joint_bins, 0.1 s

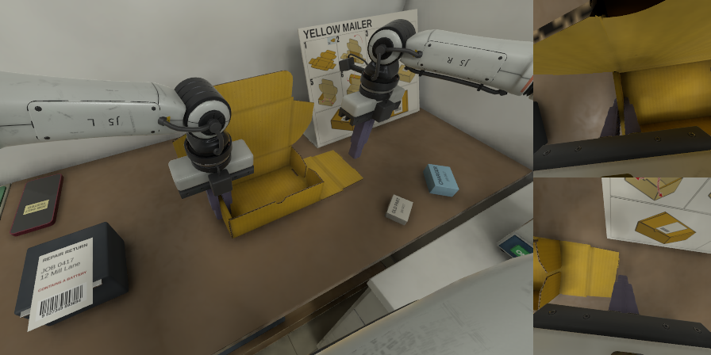R joints 96 65 -98 89 -90 88 -160, 484 -421 37, 2 -4 -100, 7 -100 4, 0. L joints 105 -1 -111 82 -77 70 -96, 454 -59 18, 10 0 -100, 7 -100 0, 9. Torso joints 289. Base. Camera 143 -31 438, 63 -27 -73, -39 -92 0

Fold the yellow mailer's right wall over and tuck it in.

122 128 132 127 125 127 128 0 129 127 126 128 129 126 128 13 129 128 128 128
